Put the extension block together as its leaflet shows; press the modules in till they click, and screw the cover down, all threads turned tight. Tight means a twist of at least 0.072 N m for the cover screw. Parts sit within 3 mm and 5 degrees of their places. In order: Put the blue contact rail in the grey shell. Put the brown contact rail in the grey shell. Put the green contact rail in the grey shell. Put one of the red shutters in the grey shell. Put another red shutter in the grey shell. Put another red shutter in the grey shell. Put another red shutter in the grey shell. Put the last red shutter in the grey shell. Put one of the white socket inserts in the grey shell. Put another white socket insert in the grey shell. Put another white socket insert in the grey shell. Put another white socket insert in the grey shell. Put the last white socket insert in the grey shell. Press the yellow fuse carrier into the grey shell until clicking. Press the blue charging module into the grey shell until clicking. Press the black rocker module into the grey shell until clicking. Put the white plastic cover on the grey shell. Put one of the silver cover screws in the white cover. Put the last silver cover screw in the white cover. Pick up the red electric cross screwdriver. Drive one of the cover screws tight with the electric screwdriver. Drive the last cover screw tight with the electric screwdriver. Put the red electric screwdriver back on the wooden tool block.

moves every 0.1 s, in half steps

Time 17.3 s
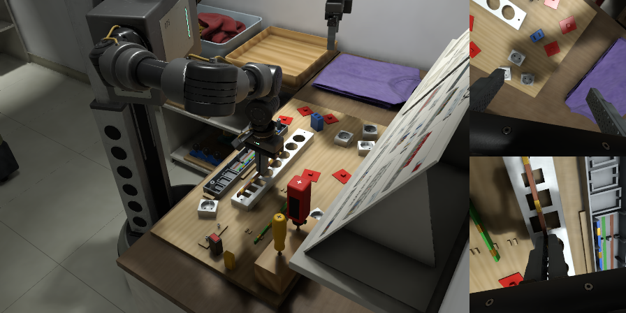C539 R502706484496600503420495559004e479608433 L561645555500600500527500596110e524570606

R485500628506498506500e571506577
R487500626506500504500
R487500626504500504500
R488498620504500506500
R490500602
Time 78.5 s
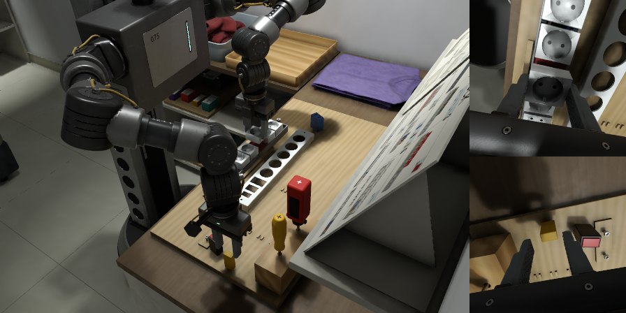C539 R480704410500600500418500557040e424610416 L501703519500600500581500442049e540609559

R500500500
R500508502 L500506500
R498520502 L500512500
R498534502 L500524500
R500542502 L500530500
R500538502 L500532500
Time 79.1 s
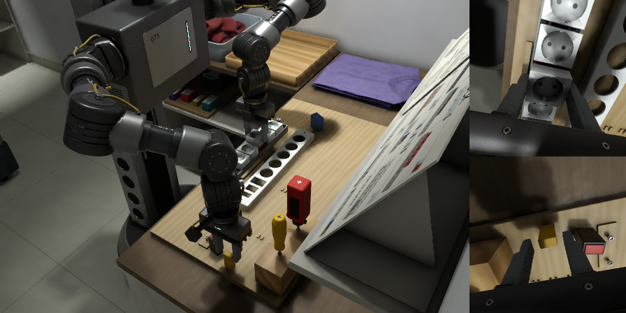C539 R480709411500600500418500557040e425614415 L501707519500600500581500442049e540613558

R500526500500500500460 L500528500
R500512500 L500520500
L498512500
hold
R500502500 L500502500
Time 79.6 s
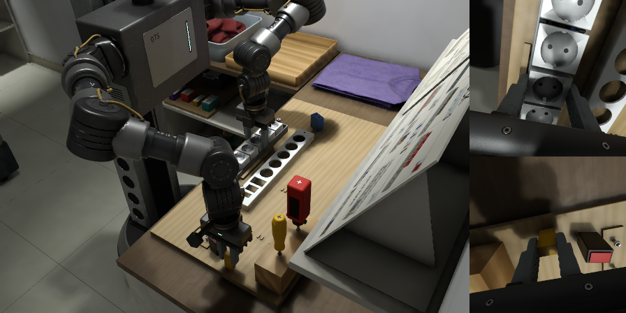C539 R480713411500600500418500557023e425616415 L501711519500600500581500442049e540616557

hold
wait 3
R500488500 L500500500500500500513
R500472502
R500444510
R497424524
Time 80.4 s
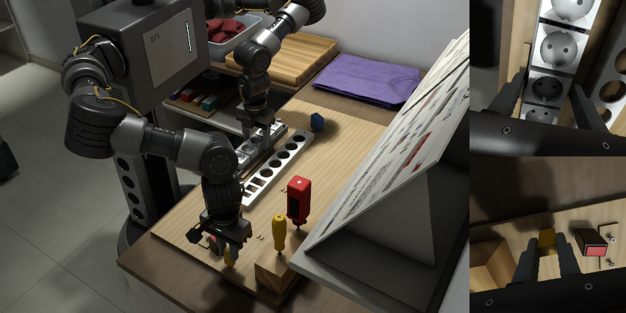C539 R480708411500600500418500557023e424613415 L501711519500600500581500442062e540616557

R494424552 L500500502
R489440578500502500500
R486466600
R486486610 L500498500
R486498616 L500486500
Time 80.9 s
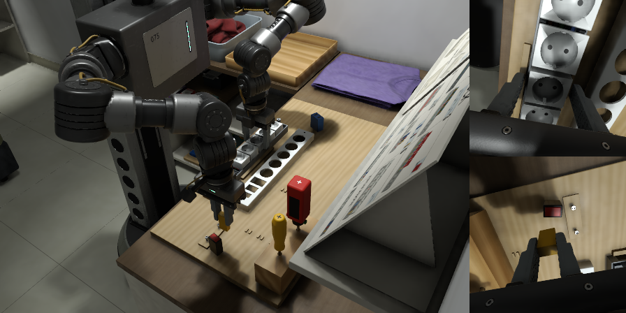C539 R478695429501600499418501558023e422606416 L501711519500600500581500442062e540616557

R486502618 L500470500
R486502618e539490517 L504460502500502500500
R486502616 L512462506500504500494
R486500618502502502500 L531474517500508500500
R486500618 L557488530500514500500e530484553
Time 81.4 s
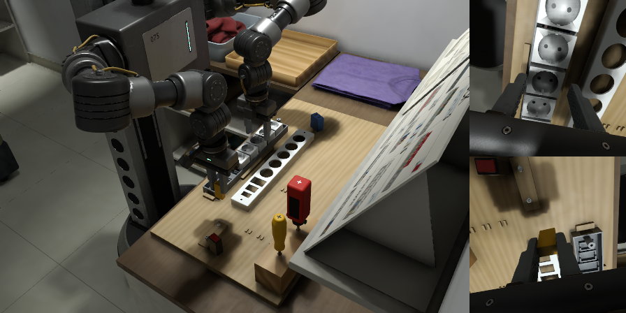C539 R474696456500600499419501558023e431604420 L503704520500600500580500440056e542611561

R488500614 L582498545500520500500e539486573
R488502602502500500500 L600500554500524500500
R489506578 L606500558500526500500
R492508552 L608500556500526500500
R497506526 L606500554500526500500
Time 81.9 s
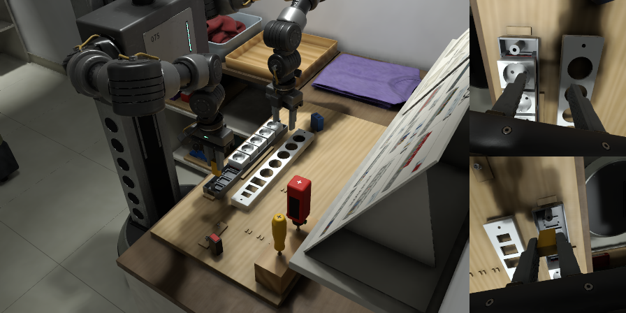C539 R471696478500600500419500559023e445603429 L526704533500600500567500425056e552609582

L608500556500526498500
L604500554500526498500e517494579
R498500500 L598500552500524498500
L575500539500520500500
L549498526500514500500
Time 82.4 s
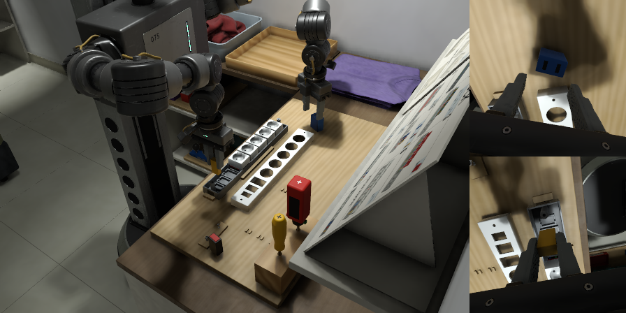C539 R471697479500600500419500559023e446603429 L549704545500600499550500414056e556609600

L524498513
L510498504
hold
hold
hold
R500510500 L498510500
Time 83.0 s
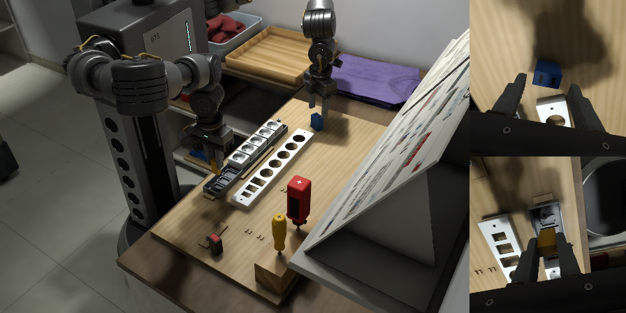C539 R471697479500600500419500559023e446603429 L552704547500600500548500412056e556609602

R500524498 L498520500
R500546498 L498536500
R500558498e518540501 L500544500
R500558500e520542505 L500540500
R500544500e514536503 L500526500500498500460
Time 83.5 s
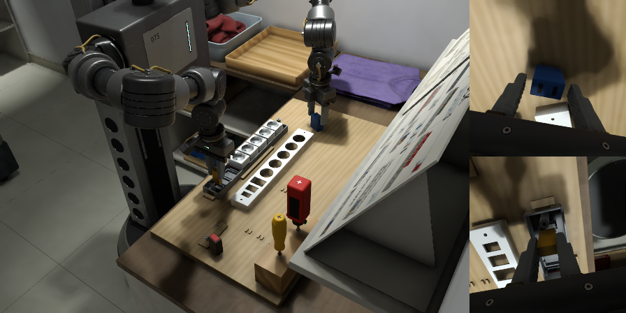C539 R471707478500600500419500559023e449611429 L552711546500600500548500412056e557614601

R500530500 L500512500500498498460
R498522500 L498504500500500498460
R498520500
R498520500 L500502500500500500460
R500518500
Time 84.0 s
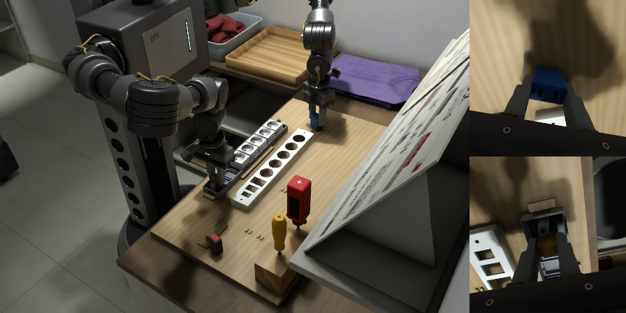C539 R471711479500600500419500559023e450615429 L552713547501600500548499412039e557615600

R500510500
R500508500
R500504498
R500500498
R500496500
hold
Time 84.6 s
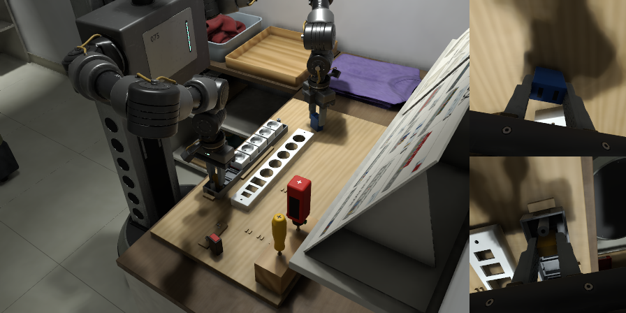C539 R471712479500600500419500559023e450615429 L552713547501600500548499412039e557615600

R500496500
hold
hold
hold
R500498500500500500513 L500488500
L500472500
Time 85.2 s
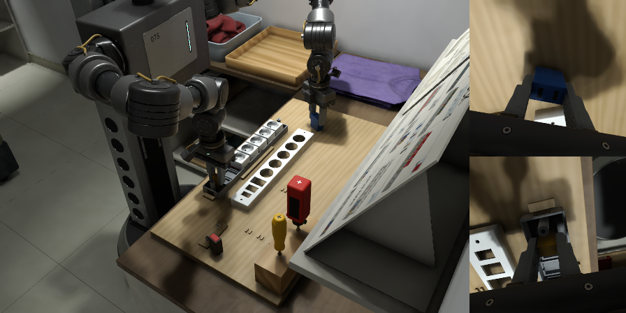C539 R471711479500600500419500559030e450615429 L552712546501600500548499413039e557615600

L496444496
L486426489500498500500
L465430475500494500500e485448481
L444448458502490502500
L424472441502488502500
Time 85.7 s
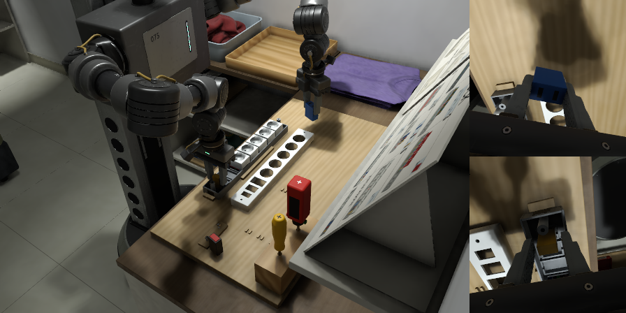C539 R471711479500600500419500559036e450615429 L546699542501600500551499414039e555605598

R500498498 L412488431500486500500
R500486500 L406498431500484500500
R500472500 L404500430500484500500
R500460500 L406500431500484502500e463500407
R500458494500502500510 L407500429500484502500e457500406
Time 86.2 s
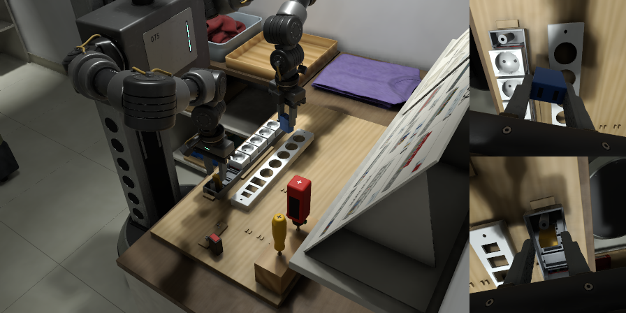C539 R471706478500600500419500559036e449611429 L523697524500600500563500422039e548604576

R499470474500504500500 L407500429500484500500e451500406
R498486450500506500500 L405500428500484500500e447504408
R499498418500508500500 L407500427498482500500e443508412
R500502396500510500500 L407500427498484500500e439510416
R500500380500512500500 L407500429500484500500e431510415
